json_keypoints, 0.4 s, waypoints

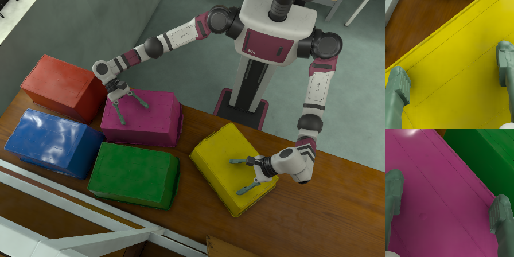R 526 -409 1055, 44 75 -49, 86 -50 0, 100. L 623 53 1054, 37 -62 -69, -86 -51 0, 100. Camera 819 -23 1953, -33 -15 -93, -36 93 -2
{"right": {"points": [473.2, -499.1, 1113.7, 473.9, -378.8, 1054.4, 577.5, -438.9, 1054.6]}, "left": {"points": [578.6, 128.1, 1137.1, 571.7, 22.7, 1054.4, 674.7, 84.1, 1054.5]}}

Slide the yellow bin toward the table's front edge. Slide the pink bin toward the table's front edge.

{"right": {"points": [405.2, -500.0, 1109.0, 404.9, -379.8, 1049.3, 509.1, -439.4, 1049.5]}, "left": {"points": [516.3, 143.8, 1132.5, 526.7, 38.8, 1049.7, 617.8, 116.9, 1049.0]}}
